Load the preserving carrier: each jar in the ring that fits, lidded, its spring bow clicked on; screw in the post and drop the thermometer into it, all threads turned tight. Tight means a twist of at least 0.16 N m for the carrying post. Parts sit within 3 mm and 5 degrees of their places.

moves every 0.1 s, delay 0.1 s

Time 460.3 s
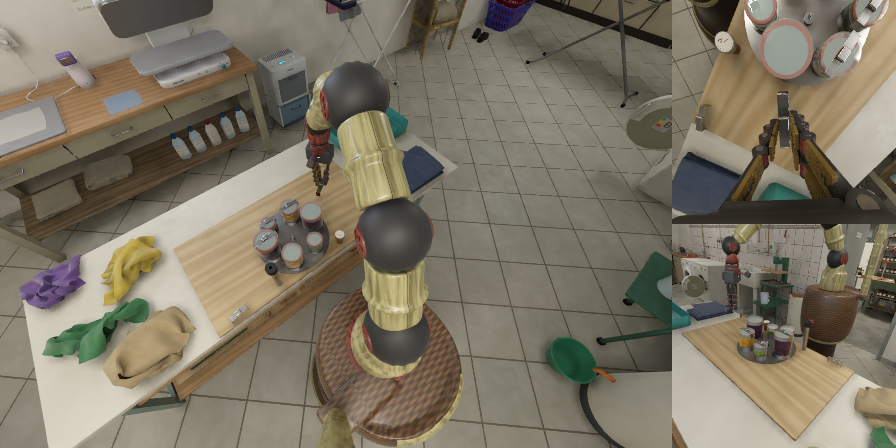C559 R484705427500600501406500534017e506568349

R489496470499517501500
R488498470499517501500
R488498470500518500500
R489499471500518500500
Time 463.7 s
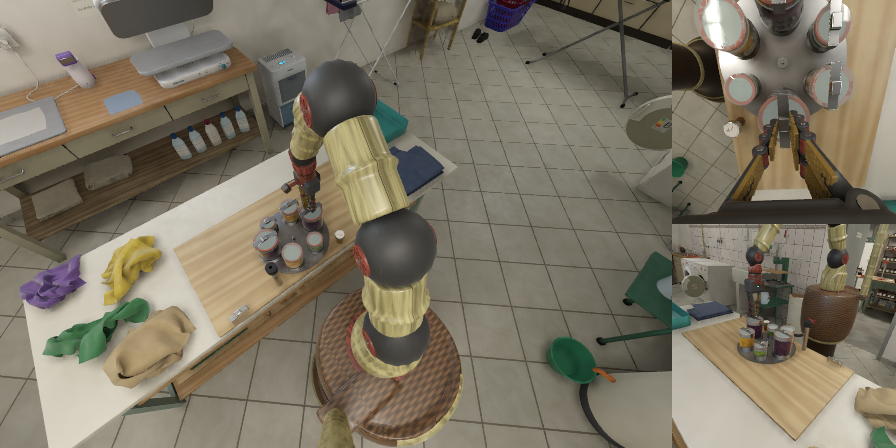C559 R473714402500600500438500579017e500564340

R501507498
R501509498
R501511498
R501512498
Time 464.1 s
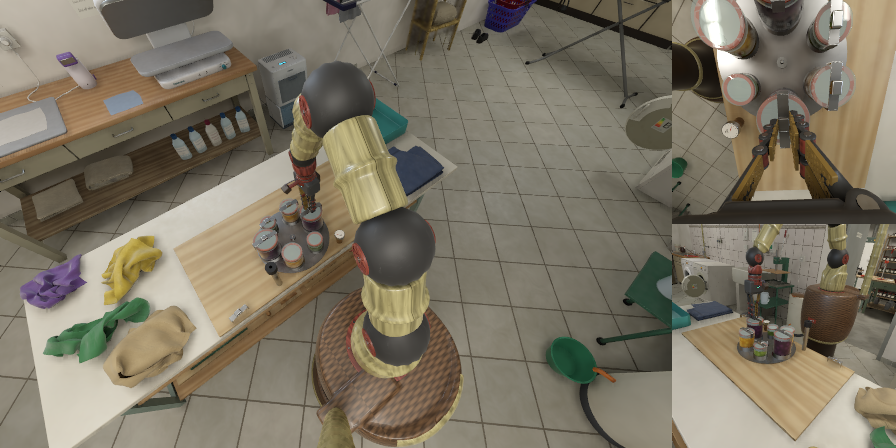C558 R473715403500600501438499579017e499564342

R501512498
hold
hold
R501508498
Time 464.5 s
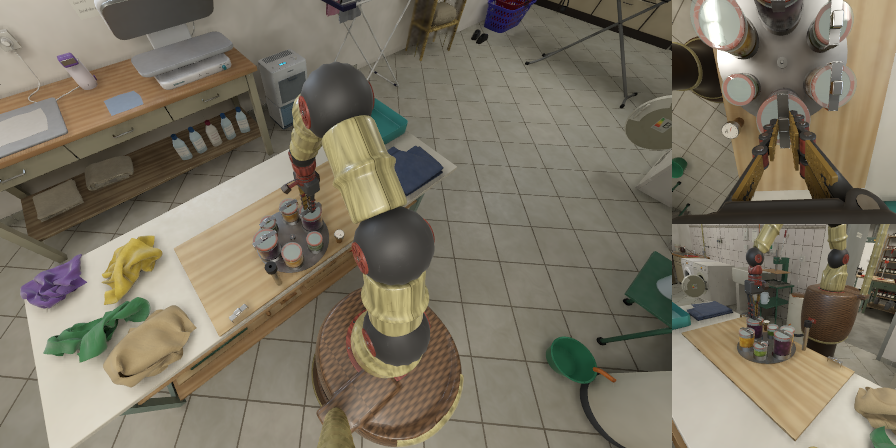C558 R473715404500600501438499579017e498565343

R501503498
R501498498
R501494498
R501491498
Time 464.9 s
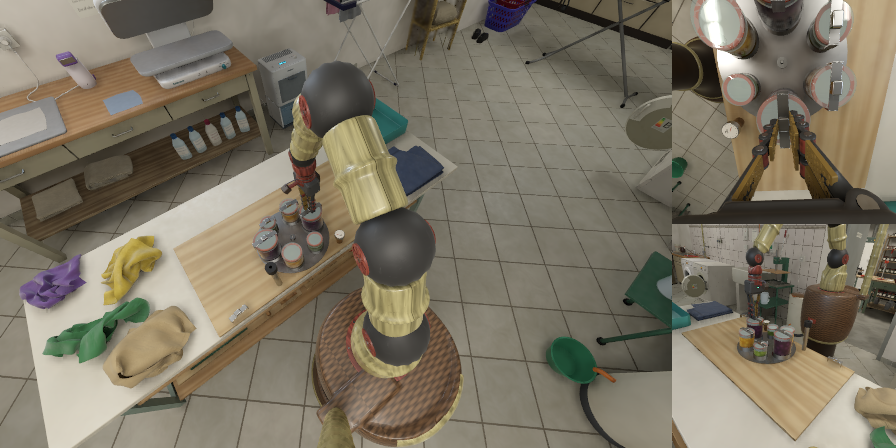C559 R473715402500600501438500579017e500564340

R501488498
hold
R501492499
hold
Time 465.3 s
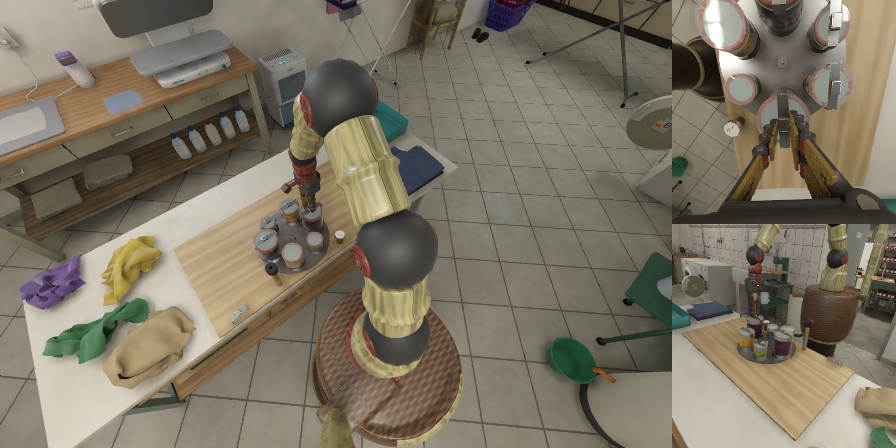C559 R474713401500600501438499579017e500563339

hold
R500499499
R500502499
R500502499
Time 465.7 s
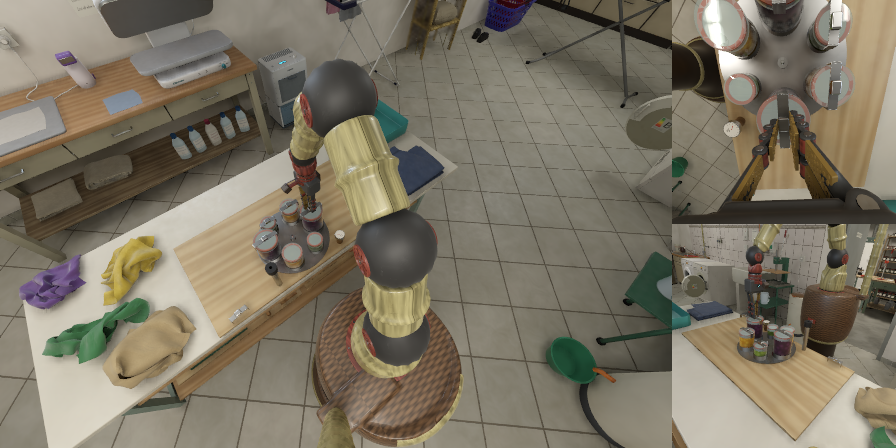C559 R474714401500600501438500579017e500563339

R500499499500500501515
hold
hold
hold
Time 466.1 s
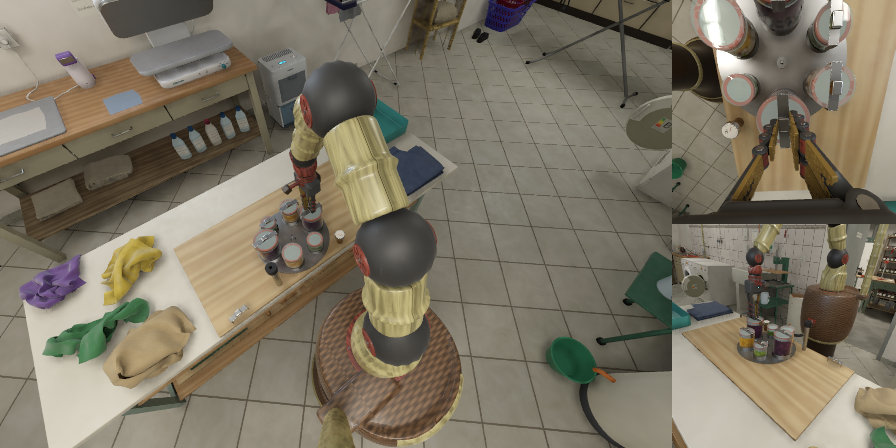C559 R474715402500600501438499579017e500564340

hold
hold
hold
hold
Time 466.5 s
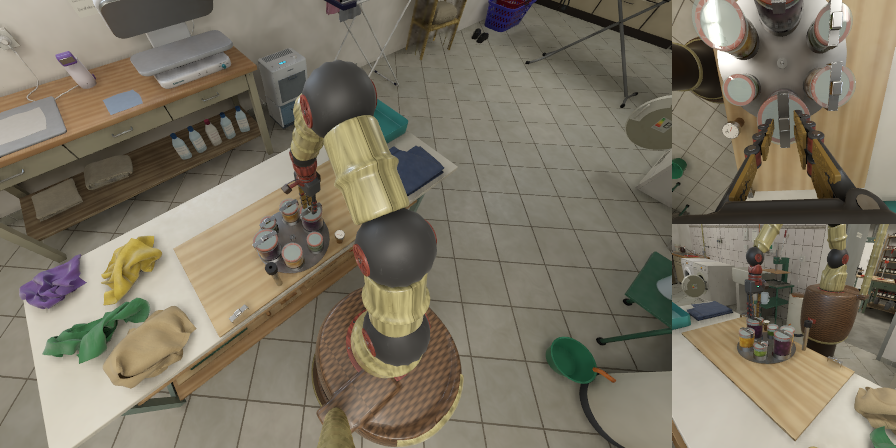C559 R473714402499600501438499579032e500564340

R501498499
R503490499
R506481500500500500508
R514481502500499500500
R524487504
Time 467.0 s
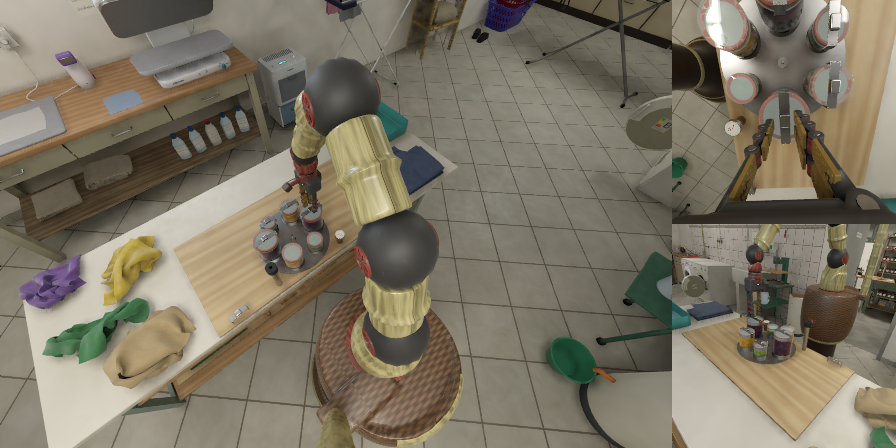C559 R475711402499600501438499579032e502561338

R535495508500498500500
R544501510500497500500
R549509510500497499500
R549514510500497499500
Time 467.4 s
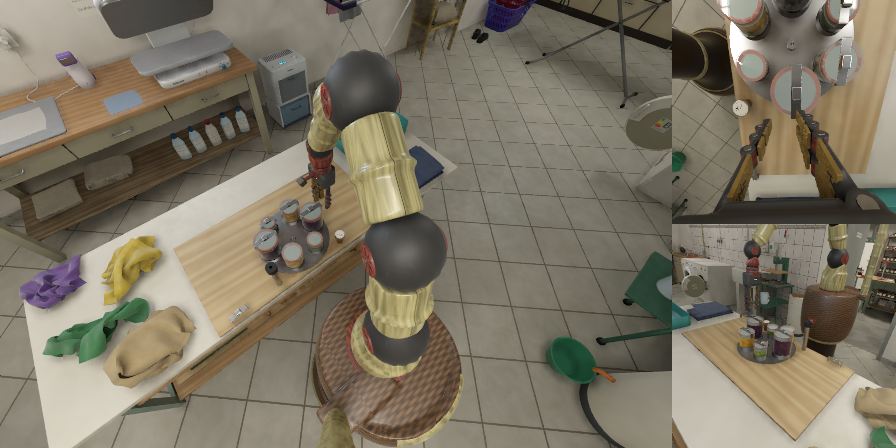C559 R489708405499600501436499577040e509560339

R547517509500497499500
R546518509500497500500
R546519508501497500500
R546519509501497499500
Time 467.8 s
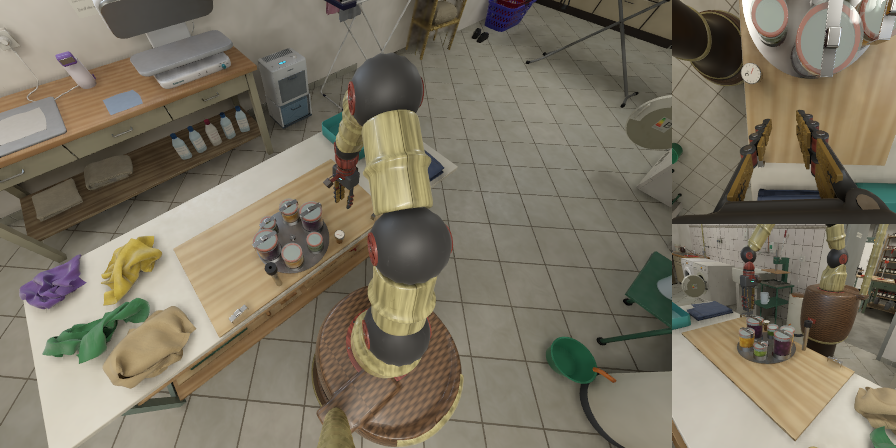C559 R509716410499600500432499574040e518564346

R545519508501497499500
R545518509501497499500
R545518508500496499500
R542517508500497499500
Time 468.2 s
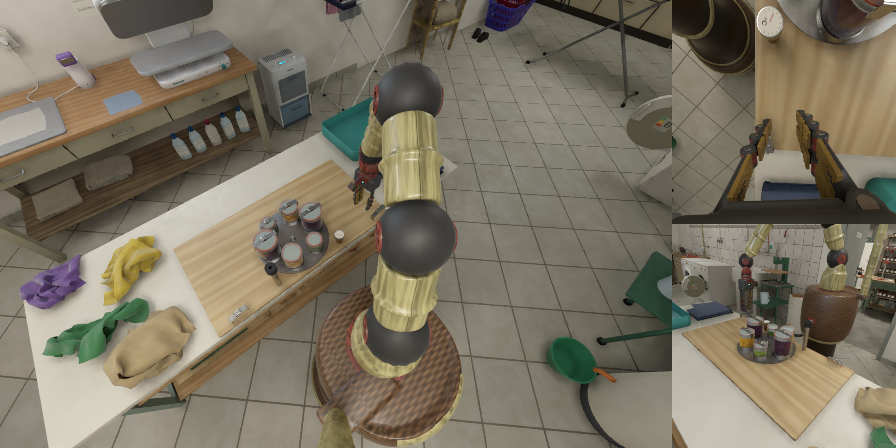C559 R529725414499600500429499570040e529571352

R534514507501498499500
R524509505501498499500
R512504501
hold
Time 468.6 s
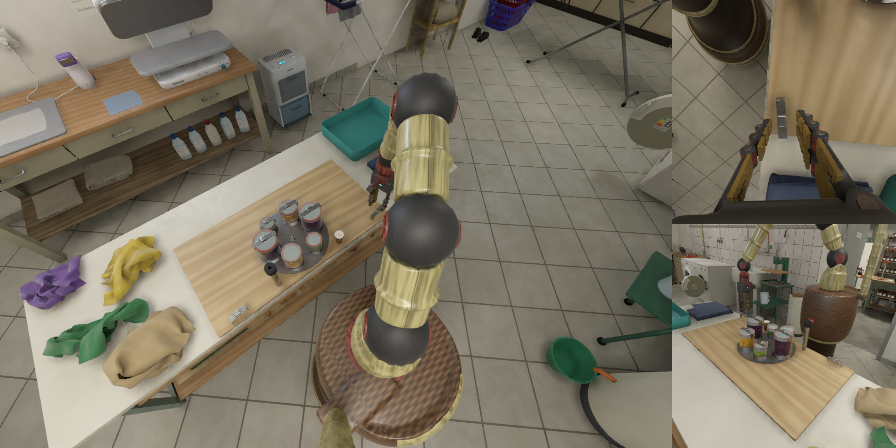C559 R544732417499600500426499568040e537577356

hold
hold
R500498499
R501501499
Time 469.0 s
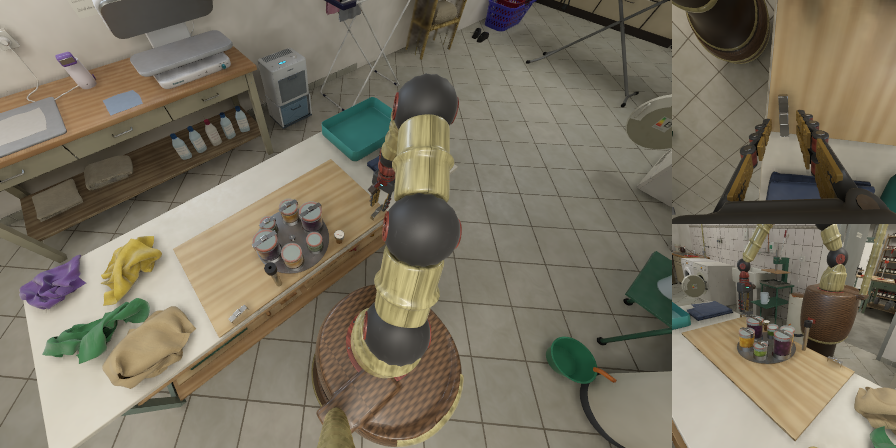C559 R545732417500600500426500567040e538577357

R501507499
R500512499
R500513499
R500510499
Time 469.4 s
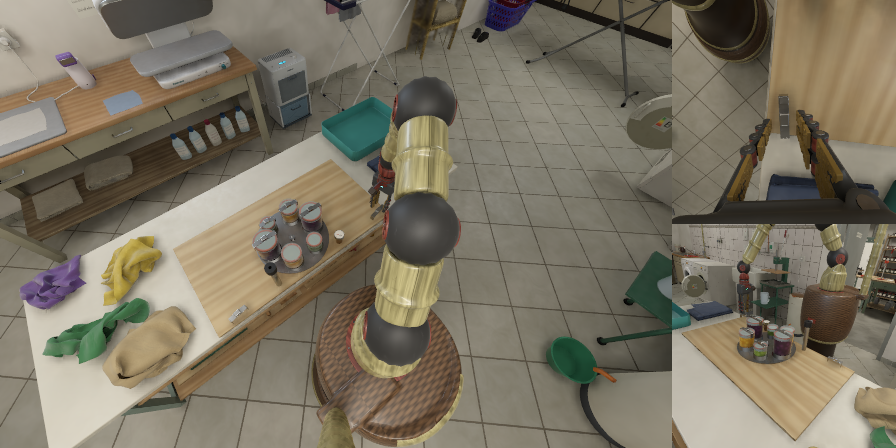C559 R545735418500600500426500567040e538580358

R500507498
R500504498501500500468
hold
R500499499
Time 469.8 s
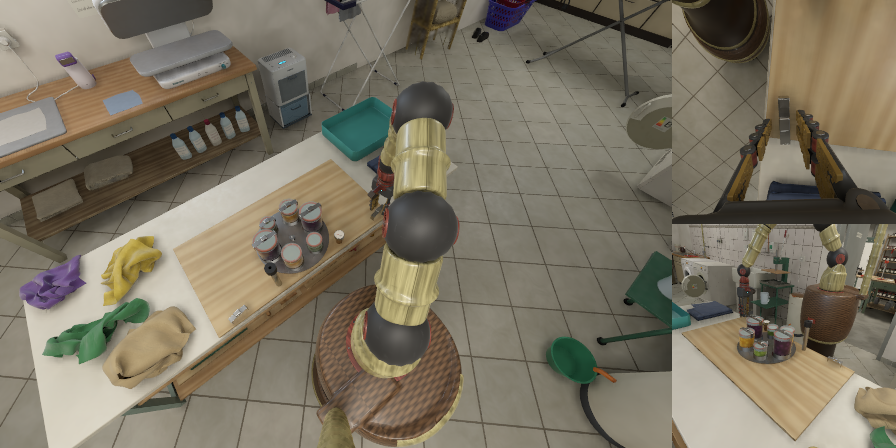C559 R546740417500600501426500567040e538583360

hold
hold
hold
hold
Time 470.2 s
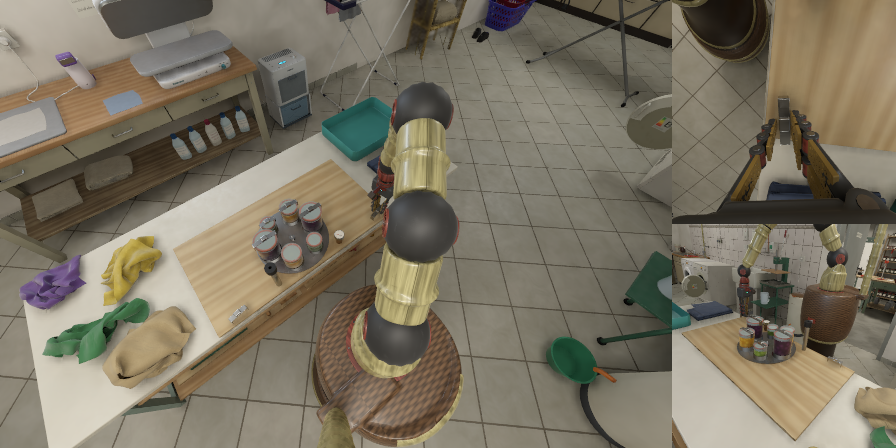C559 R546740417500600501426499567018e538583360

hold
hold
hold
hold
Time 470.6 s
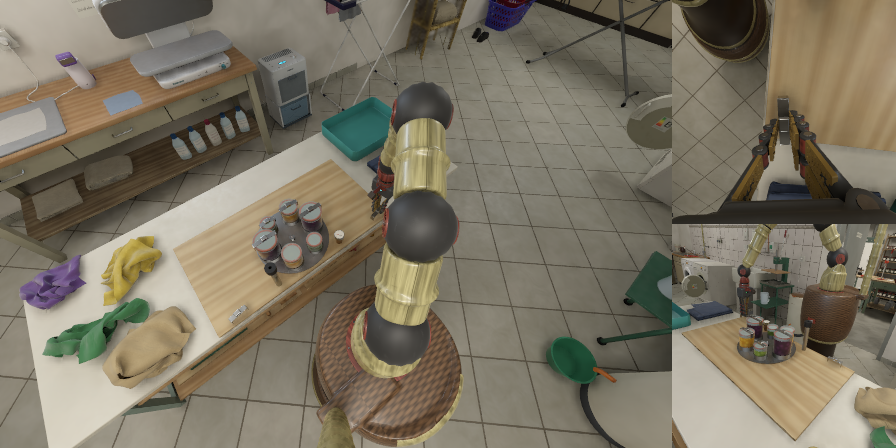C559 R546740417500600501426499567017e538583360

R499497499
hold
R499498498
hold
hold
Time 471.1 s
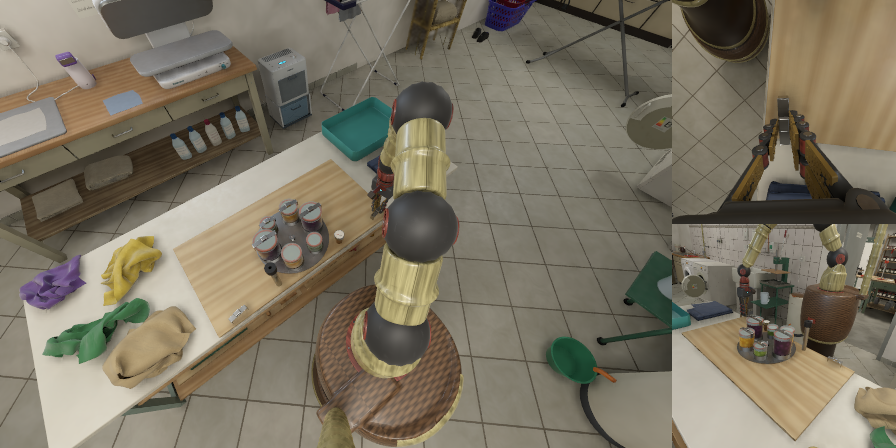C559 R545740417500600501426499567017e538583360

R496489496
R490480493
R479476486500501500500
R469478478499502500500
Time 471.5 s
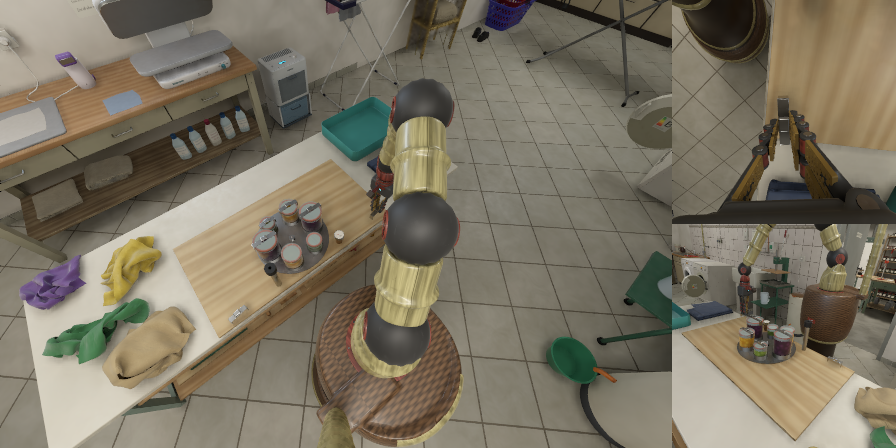C559 R543736416500600501426499567017e536579357

R463479473499502500500
R460479472500502500500
R459479471500502500500
R459479471499502501500
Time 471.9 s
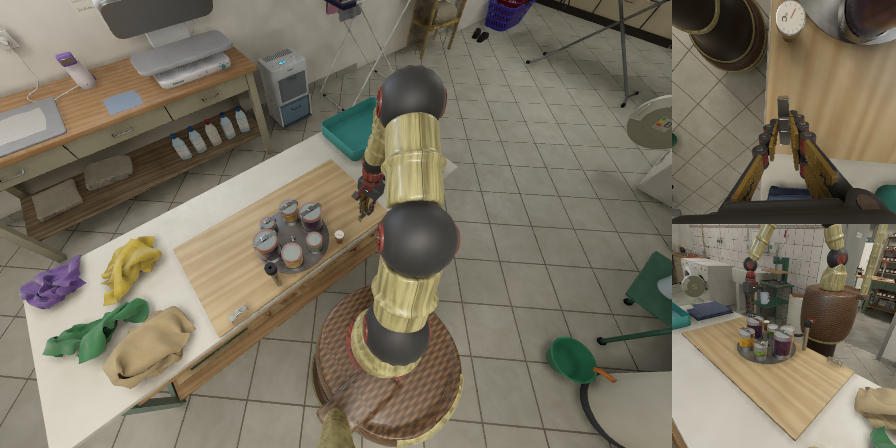C559 R528727406501600501428500569017e528569349

R458481471499503501500
R458483471499503501500
R457485471499502501500
R457486470499502501500
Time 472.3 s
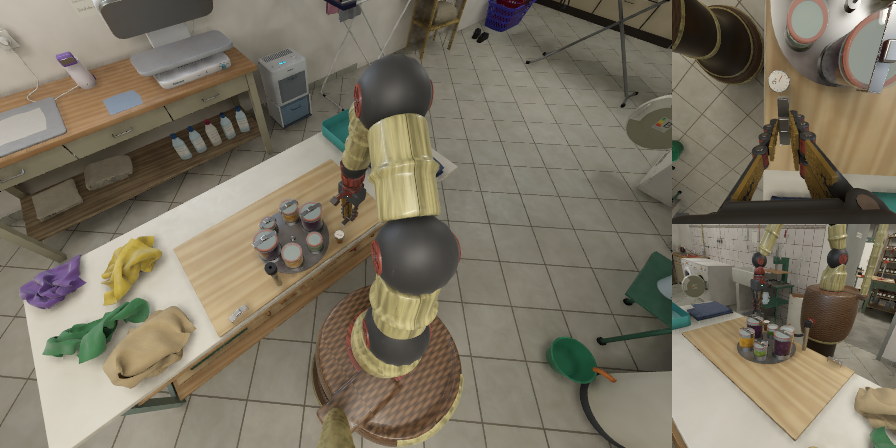C559 R510719394501600501431500572017e518561339

R457487470499503501500
R457487470
R456487470500502501500
R456487470500503501500
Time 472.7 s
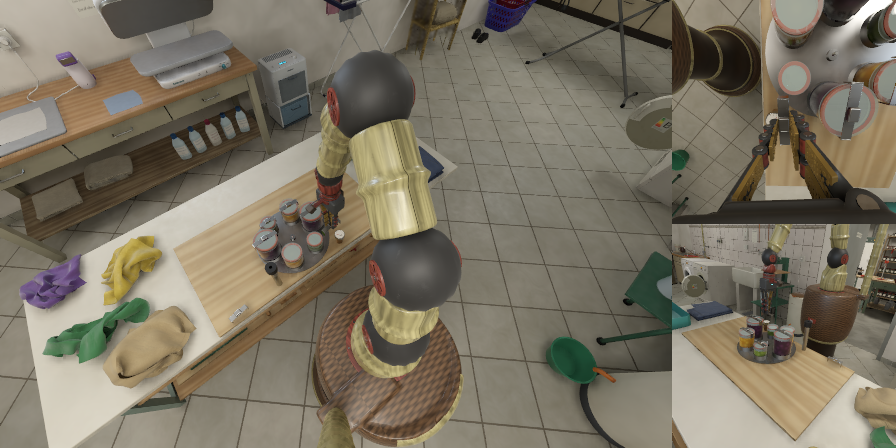C559 R491714382500600501433500574017e509556330

R457490470499503501500
R457492470499502501500
R457496471499502501500
R459499472499502501500
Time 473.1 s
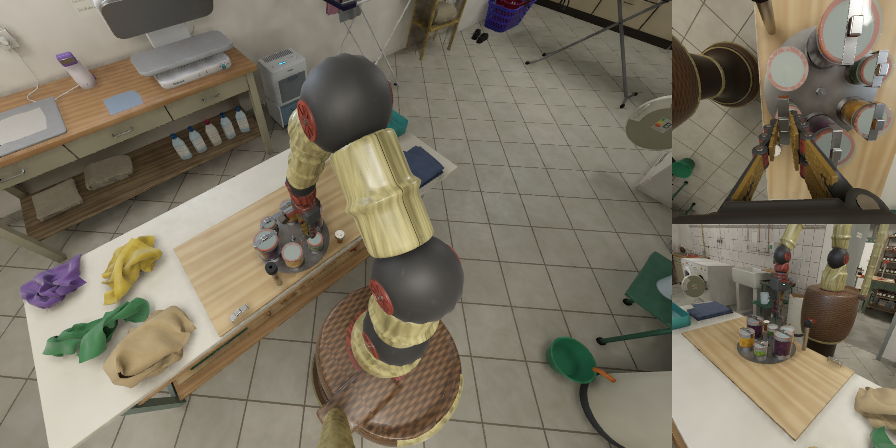C558 R472710370500600501436499577017e501552321

R467503477499502501500
R477505484
R488503492499501501500
hold
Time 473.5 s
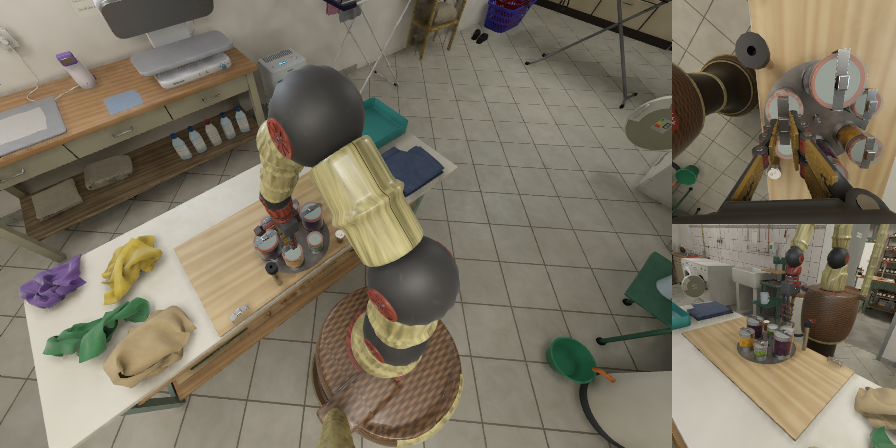C558 R458711360500600501438500578017e493553317

hold
hold
hold
hold
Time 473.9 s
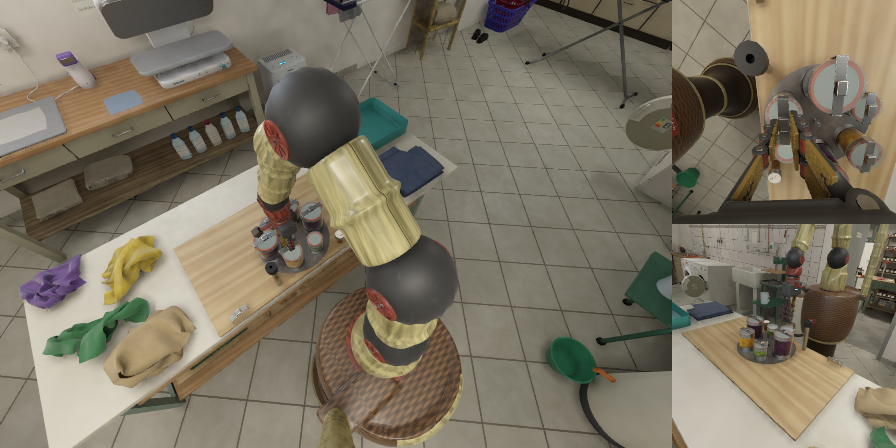C558 R456711359500600500438500579017e492553317

R501499500
R502499501
hold
hold
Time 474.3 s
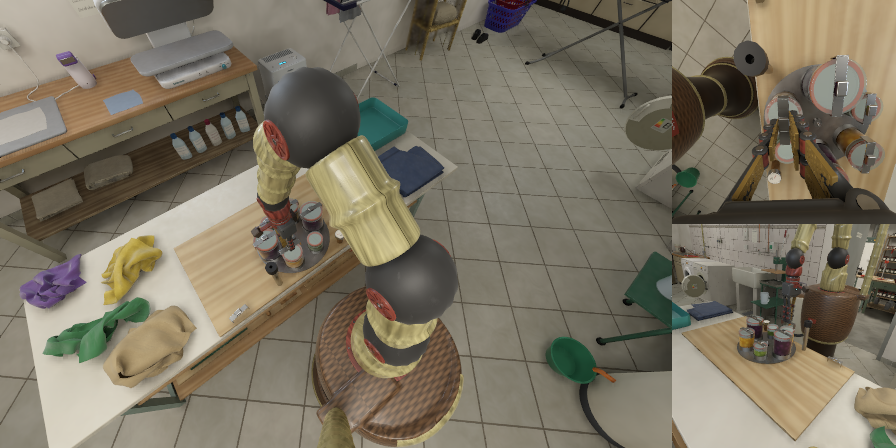C558 R457712360500600500438500579017e493554317

hold
R502502499
R502505499
R502505500
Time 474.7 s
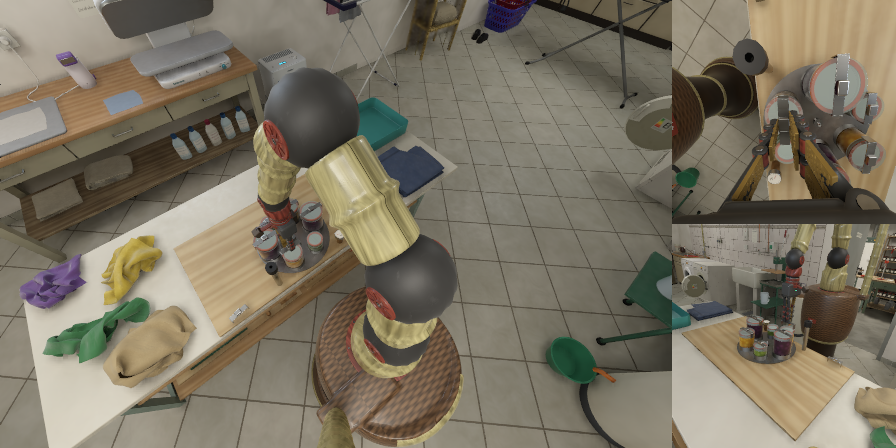C558 R457713360500600500438500579017e492554318

R501504500
R501503499
R501502499
hold
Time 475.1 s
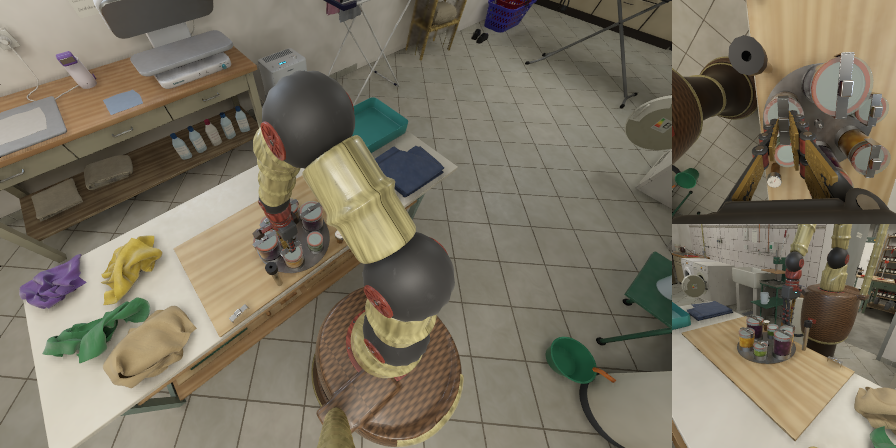C558 R457715359500600500438500579017e491555319

R502499500
R502499500
hold
hold
hold
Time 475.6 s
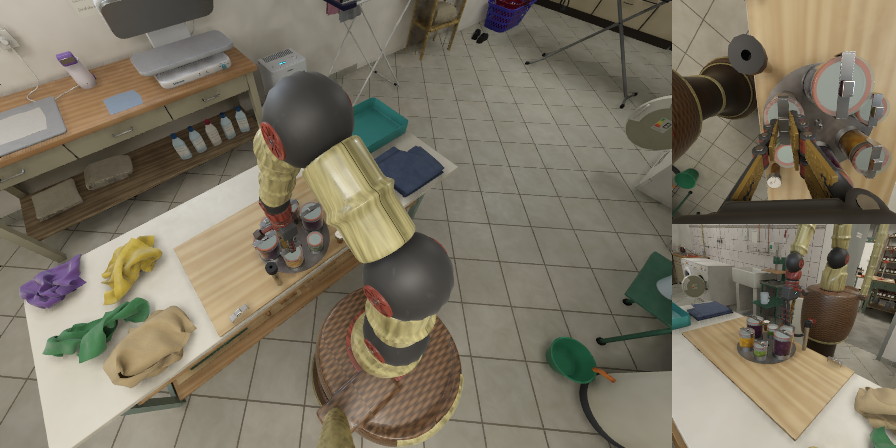C558 R457715360500600500438500579017e491556319

R501502500
R501506500
R502508499
R502508499
R502507500
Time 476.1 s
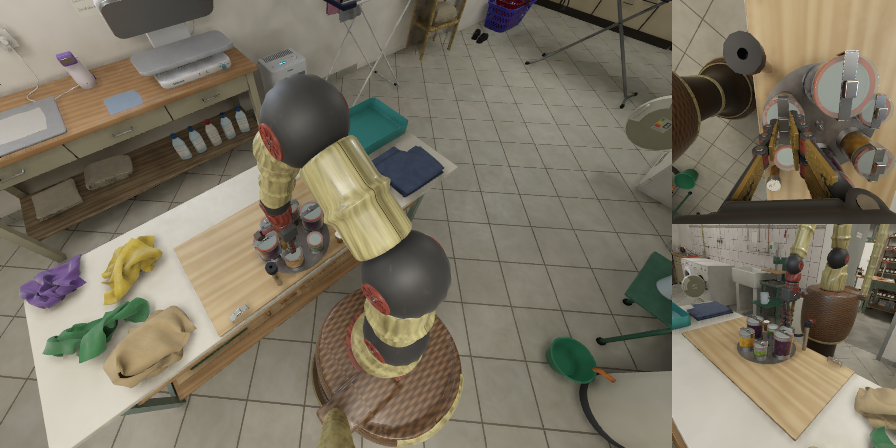C558 R457718360500600500438500579017e490557321

R501506500
R501506500
R501506499
R501508499
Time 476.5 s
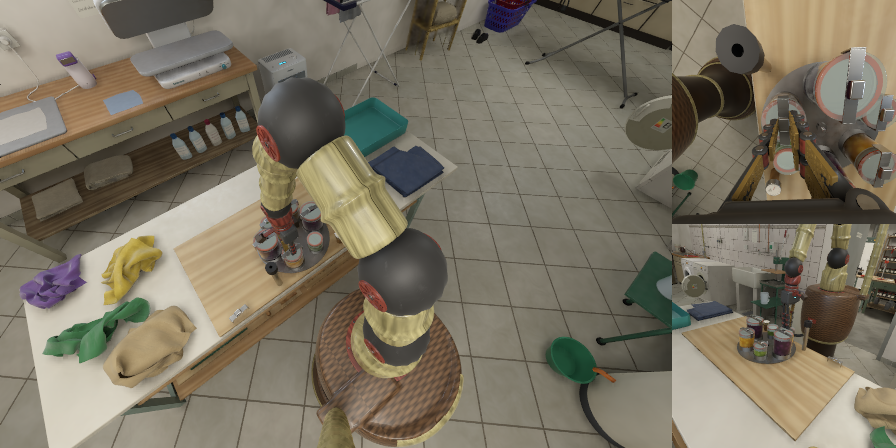C558 R457721360500600500438500579017e488559322

R501510499
R501511499
R502512499
hold
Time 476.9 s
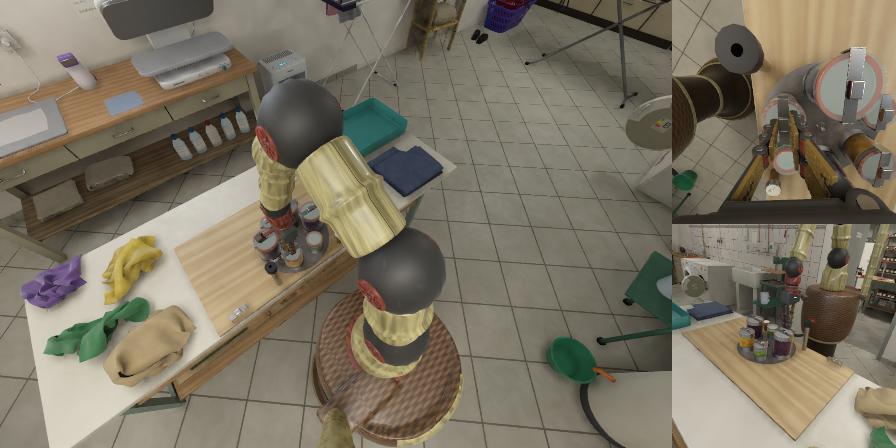C558 R456721361500600500438499579017e487560324

hold
R502507499
R502502499
R502497499
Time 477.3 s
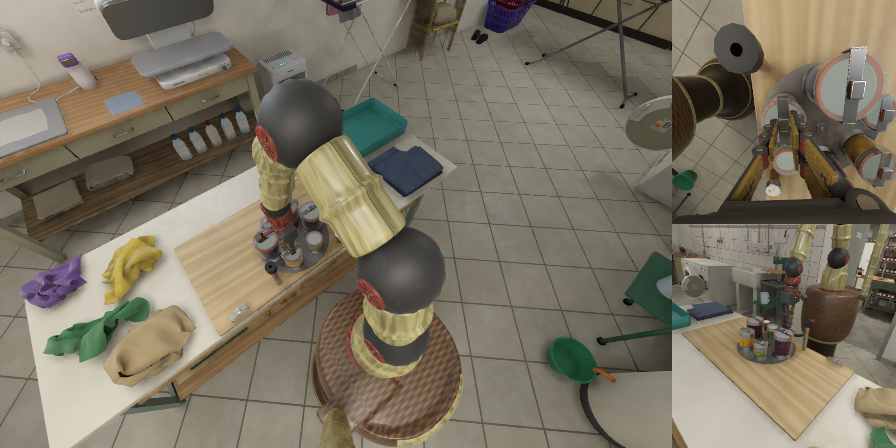C558 R456721361500600500438500579017e487560324

R502493499
R502490499
R502488499
R502491499
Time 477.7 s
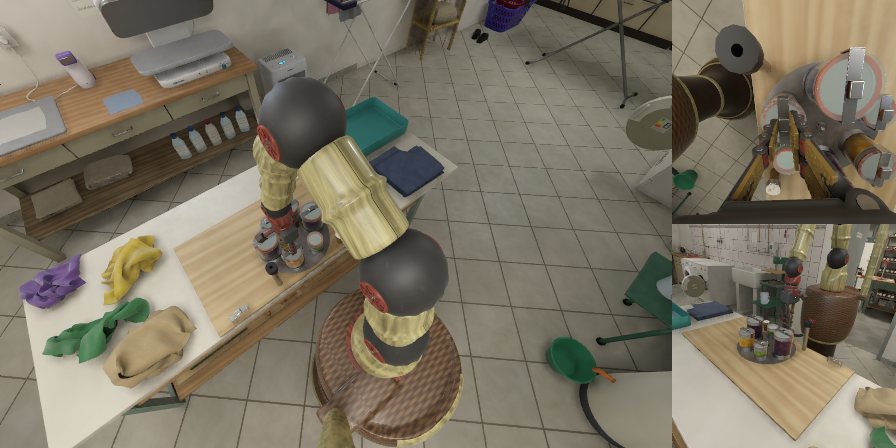C559 R457720359500600500438500579017e489558321

R501495499
R501497499500500500500
hold
hold
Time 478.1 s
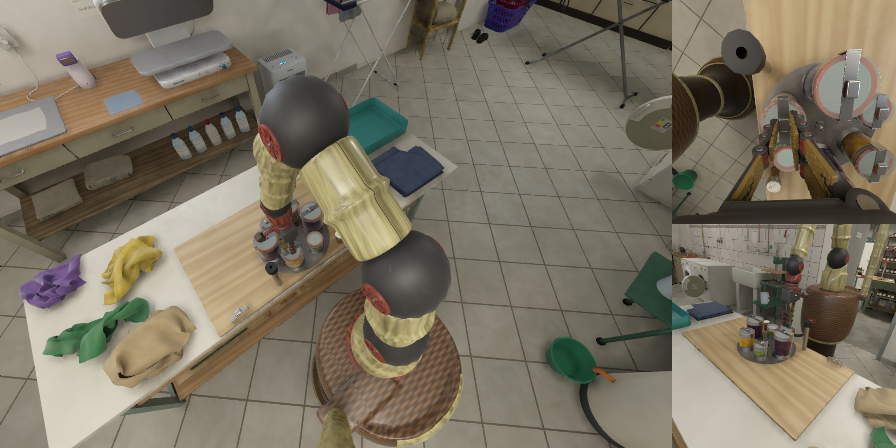C558 R457719359500600501438499579017e490557320

R502501500
R502505500
R501504500
R501501499500500500515
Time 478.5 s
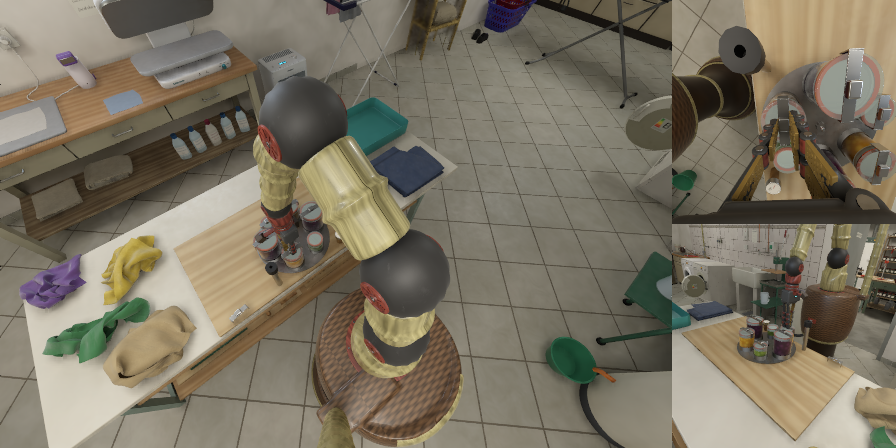C558 R457720360499600501438499579017e489559322

hold
hold
hold
hold
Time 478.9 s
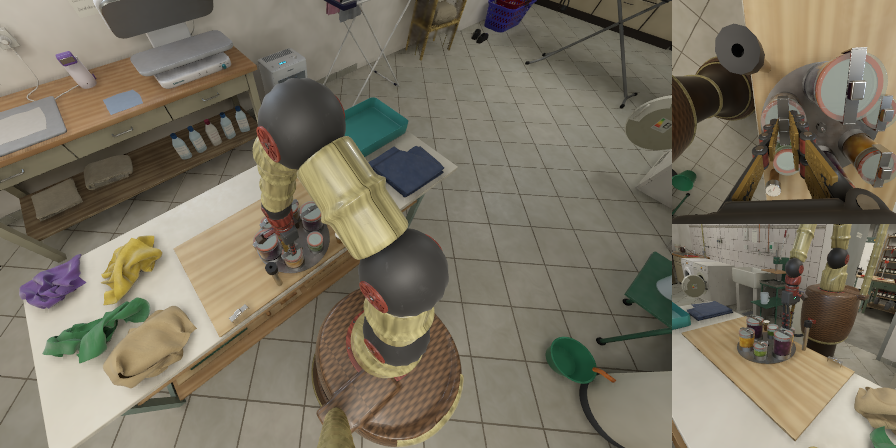C558 R457721359499600501438499579017e489559322

hold
hold
hold
R501497500
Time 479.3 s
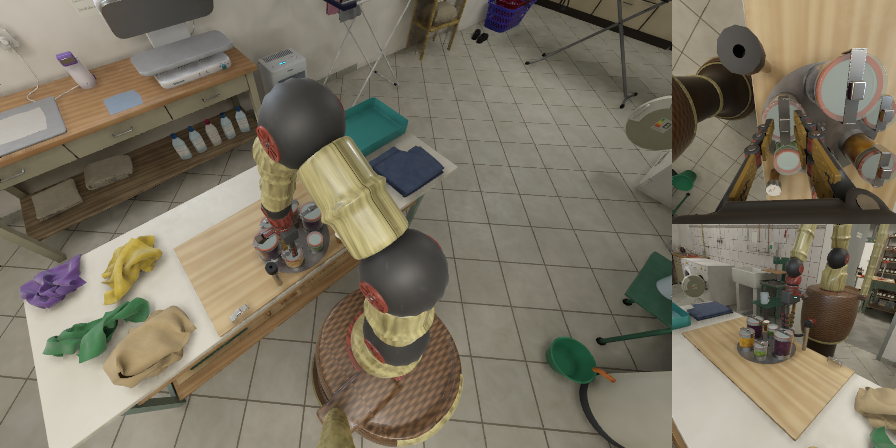C558 R457721359500600501438499579032e488559322

R501488500
R500478498500500500508
R495470492
R489466485500499500500
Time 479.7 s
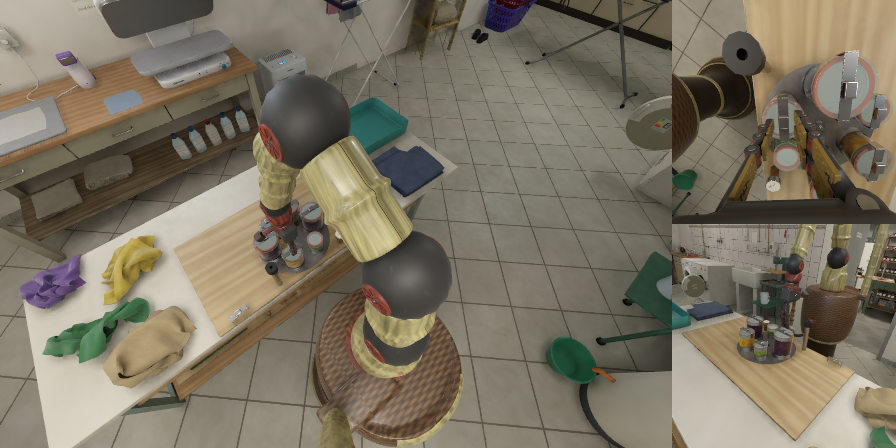C559 R457716359499600501438499579032e491556319

R482466479500498500500
R477469473499498500500
R474478470499497500500
R472487468499497500500
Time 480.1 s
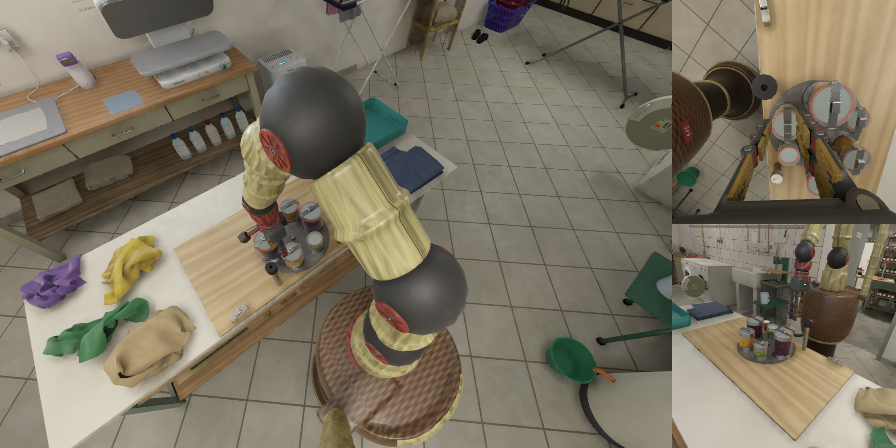C558 R449703351499600501437499577040e493548308

R471497466499497500500
R471502466
R473512468499498500500
R476522470499497501500
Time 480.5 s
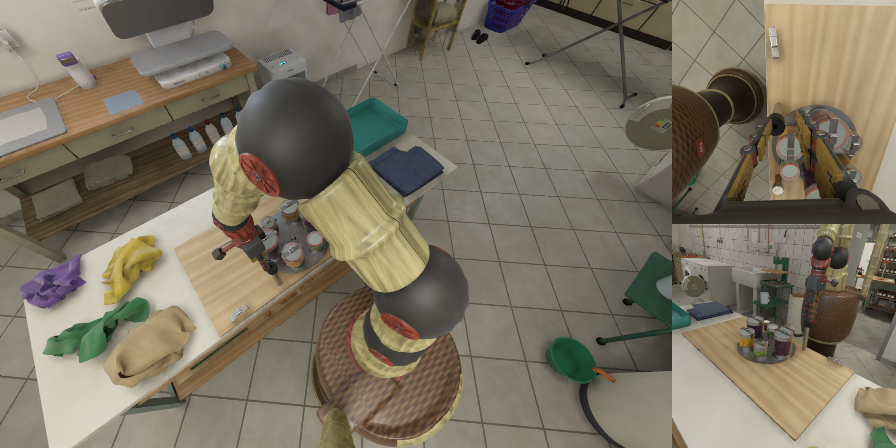C558 R436700337500600501434499575040e489548301

R477530472
R477533473499498501500
R477534472
R477534472500498501500
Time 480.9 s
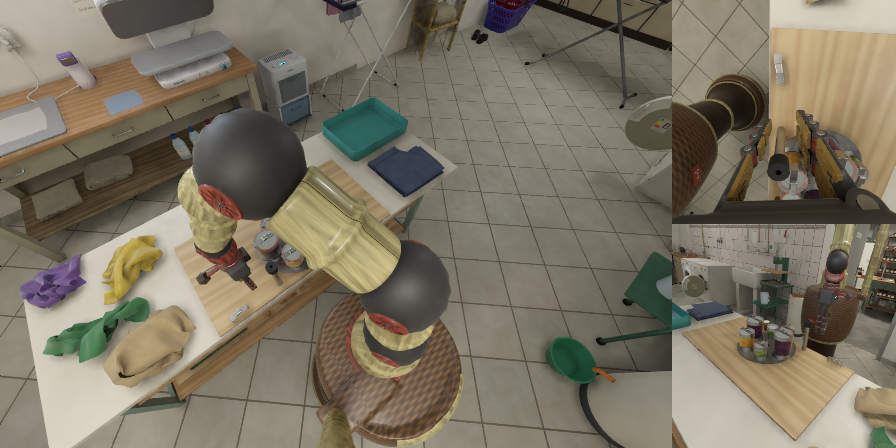C558 R425712324500600501431500573040e476555300

R478533473500497501500
R480532474
R484526479499499501500
R489519485499499501500
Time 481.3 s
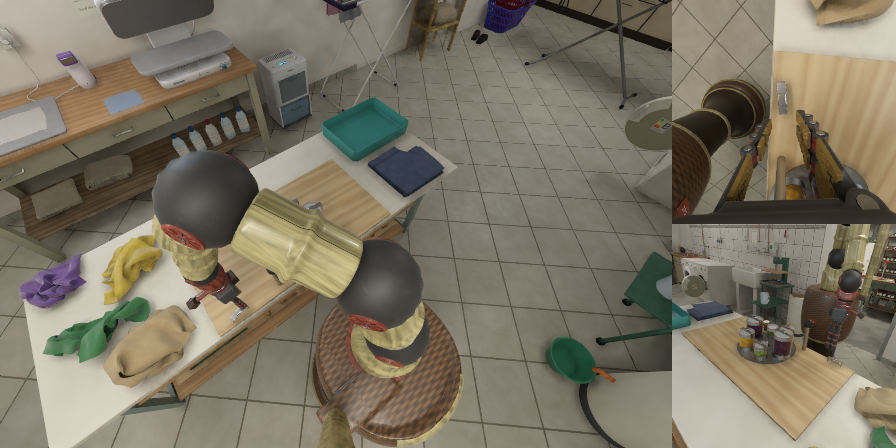C558 R415727313501600501429500570040e463565297

R495509492
R500502497
R501498500500500501500
hold
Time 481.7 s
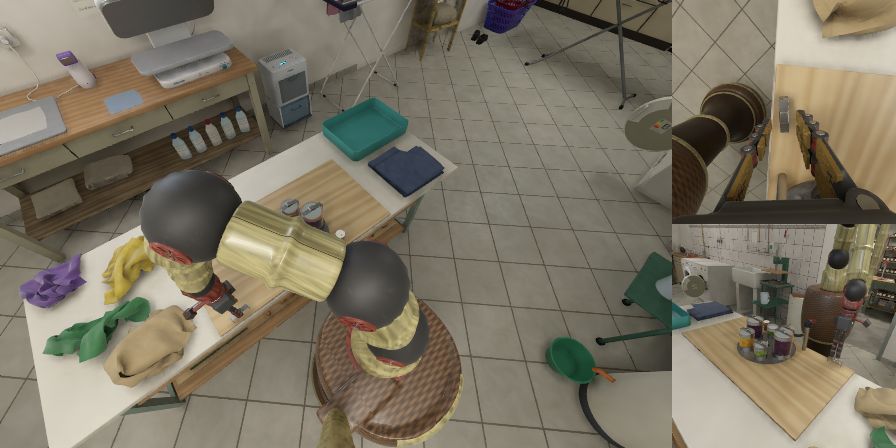C558 R412732309500600500428500570040e458570295

hold
R501505499
R500510499
R500513499
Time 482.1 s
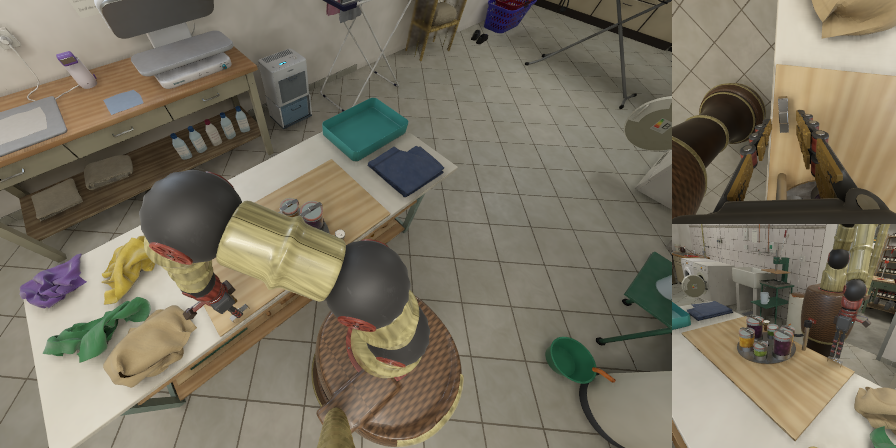C558 R411733309500600500428500570040e457570296

R501512500
R503510500
R502505500500500501468
R501502500
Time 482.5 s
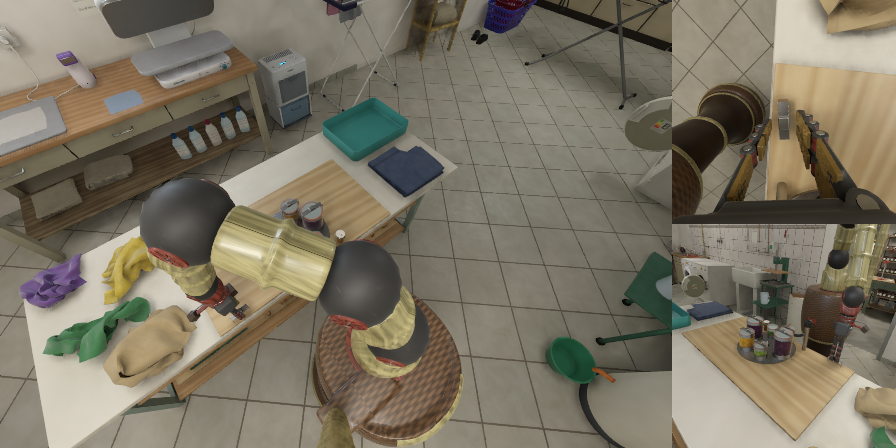C558 R411739308500600500428500570040e455575296

hold
R501499500
hold
hold
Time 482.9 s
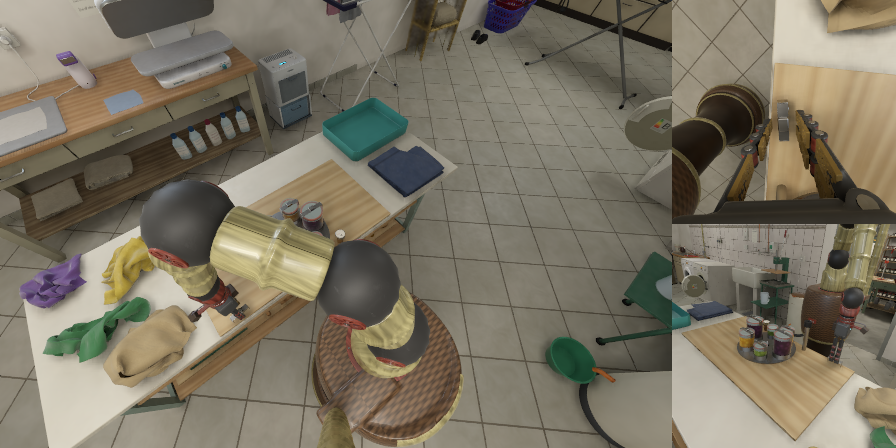C558 R411740309499600500428499570036e454575297

Re490501501
hold
hold
hold
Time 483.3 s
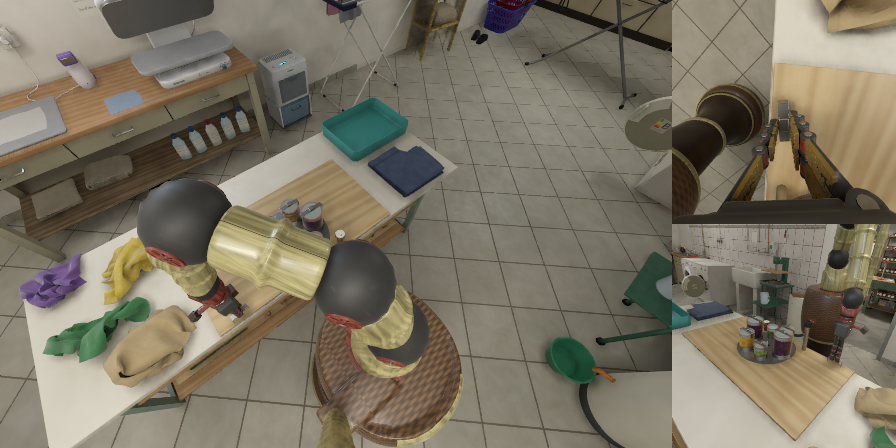C558 R411740309499600500428499570017e453575297

hold
hold
hold
R502498499
hold
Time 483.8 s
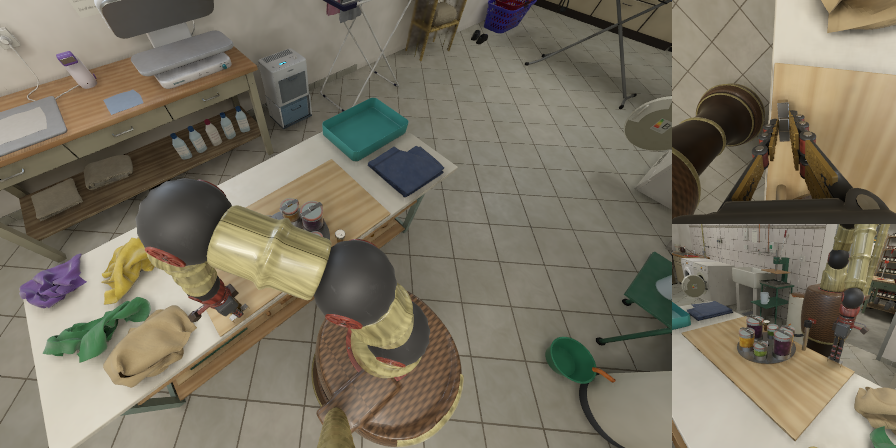C558 R411740309499600500428499570017e453575297

R502498500
hold
hold
R503488503
R505477507
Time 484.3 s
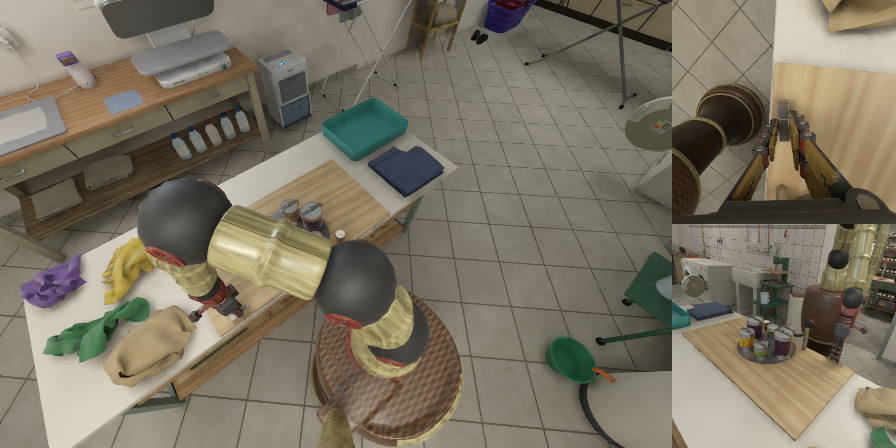C558 R411740309499600500428499570017e453575297

R509469517500501500500
R515467526
R517464532500502499500
R519464534
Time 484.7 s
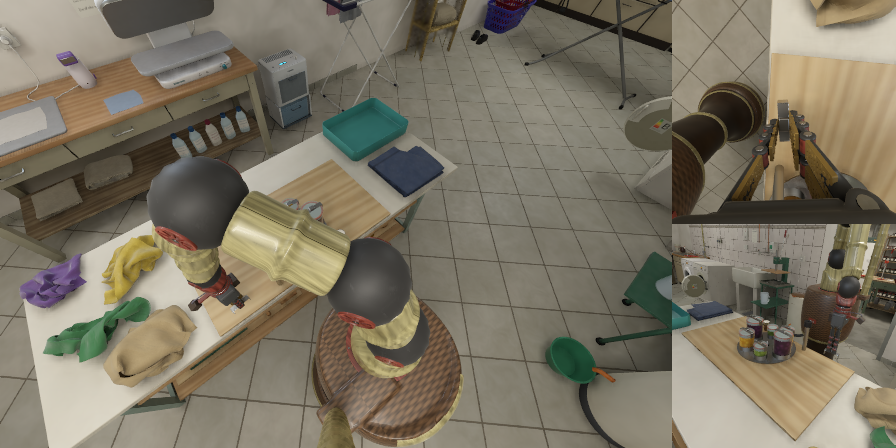C558 R415728316499600500429499570017e462566300

R520464533501502499500
R521465532
R522464531500501500500
R524465531500502500500
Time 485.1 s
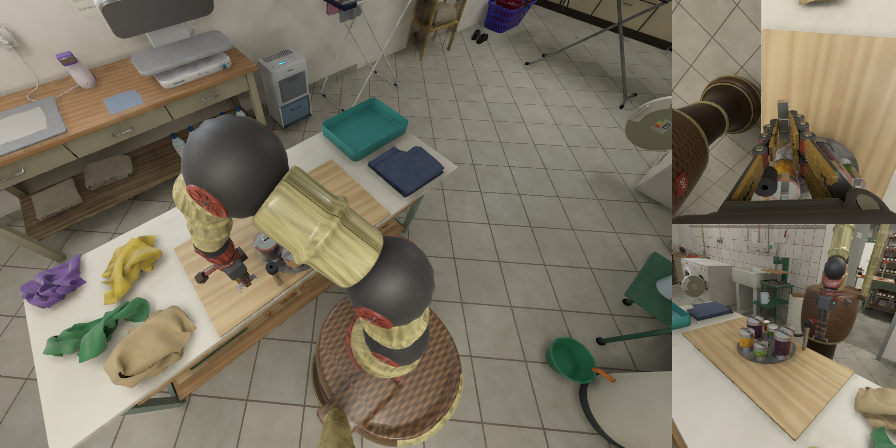C558 R423713330499600500431499572017e475556303

R525471531
R527479532501501499500
R531490534501502499500
R535498536500502499500
